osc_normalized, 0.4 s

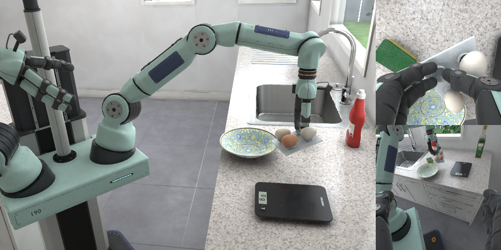R 333 -40 418, 23 82 -52, 91 -38 -20, 152, tips 0 -92 177, 15 90 178, -15 90 178. L 532 695 127, 8 -9 -99, 71 -70 12, 7, tips 0 18 175, 15 -11 174, -15 -13 176. Camera 1280 -304 749, -74 50 -45, 58 81 -4

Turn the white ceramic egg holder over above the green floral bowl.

[0.000, 0.000, 0.000, 0.000, 0.000, 0.000, -1.00, 0.000, 0.000, 0.000, 0.000, 0.000, 0.000, 0.000, 0.000, 0.000, -0.189, -0.193, -0.012, -0.008, -0.059, -0.711, 1.00, 0.000, 0.000, 0.000, 0.000, 0.000, 0.000, 0.000, 0.000, 0.000]
